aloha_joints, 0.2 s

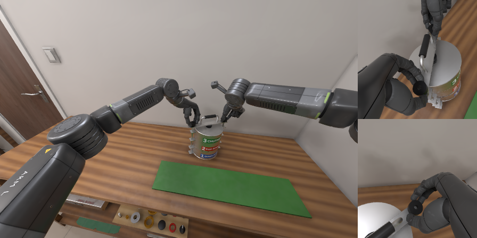R joints -61 144 66 84 72 -73 101, 635 -245 216, 17 17 -97, 70 -72 0, 25, tips 16 26 125, 24 66 126, 6 67 125, -9 42 57, -22 42 51. L joints 97 9 -78 59 93 -65 10, 596 -74 216, -17 -16 -97, -73 69 1, 25, tips 15 -26 124, 24 -66 125, 7 -67 125, -10 -43 56, -22 -42 52. Torso joints 263. Base. Head -1 29. Camera 119 -2 552, 84 -1 -55, -1 -100 0
[1.686, 0.154, -1.354, 1.027, 1.631, -1.130, 0.176, 0.26, 0.015, -0.026, 0.124, 0.024, -0.066, 0.125, 0.007, -0.067, 0.125, -0.010, -0.043, 0.056, -0.022, -0.042, 0.052, -1.070, 2.508, 1.153, 1.474, 1.256, -1.280, 1.769, 0.26, 0.016, 0.026, 0.125, 0.024, 0.066, 0.126, 0.006, 0.067, 0.125, -0.009, 0.042, 0.057, -0.022, 0.042, 0.051, 0.263, 0.000, 0.000, 0.000, -0.009, 0.513]

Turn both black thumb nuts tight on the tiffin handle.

[1.748, 0.205, -1.475, 1.223, 1.419, -1.074, 0.741, 0.29, 0.015, -0.026, 0.124, 0.024, -0.068, 0.125, 0.007, -0.068, 0.125, -0.010, -0.044, 0.056, -0.021, -0.041, 0.052, -1.022, 2.426, 1.082, 1.489, 1.376, -1.017, 1.392, 0.30, 0.015, 0.024, 0.125, 0.024, 0.069, 0.126, 0.006, 0.070, 0.125, -0.010, 0.042, 0.056, -0.022, 0.042, 0.051, 0.262, 0.000, 0.000, 0.000, -0.009, 0.513]
